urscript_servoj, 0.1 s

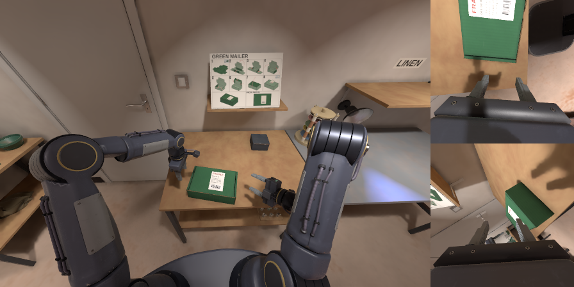R joints 5 36 -45 136 104 79 -62, 408 -243 166, 77 54 -34, -48 15 -86, 60. L joints -7 43 15 88 -33 62 -70, 509 96 169, 0 0 -100, -96 30 0, 60. Torso joints 488. Base. Camera 56 -12 768, 73 -10 -68, -13 -99 0
servoj([0.0958, 0.6309, -0.7913, 2.3759, 1.8084, 1.3866, -1.0759]) # right
rq_move(116) # right
servoj([-0.1168, 0.7441, 0.2538, 1.5323, -0.5790, 1.0760, -1.2254]) # left
rq_move(116) # left
set_torso([0.488])
set_base([0.000, 0.000, 0.0000])

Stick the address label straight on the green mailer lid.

halt
